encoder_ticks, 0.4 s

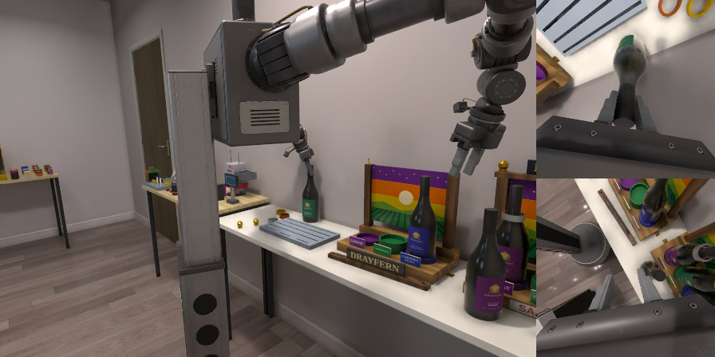R joints 111 48 -125 105 -53 22 -127, 506 -293 391, -4 34 -94, 99 10 0, 40. L joints 83 75 -111 90 -43 -1 88, 493 562 252, 32 -10 -94, 29 96 -1, 29. Torso joints 911. Base. Camera -172 -905 542, 28 94 -19, 95 -30 -4
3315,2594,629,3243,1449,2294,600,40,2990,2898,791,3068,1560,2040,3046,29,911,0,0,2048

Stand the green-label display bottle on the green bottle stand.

3314,2594,629,3241,1449,2295,599,40,3051,2911,837,3183,1451,1992,3113,23,911,0,0,2048
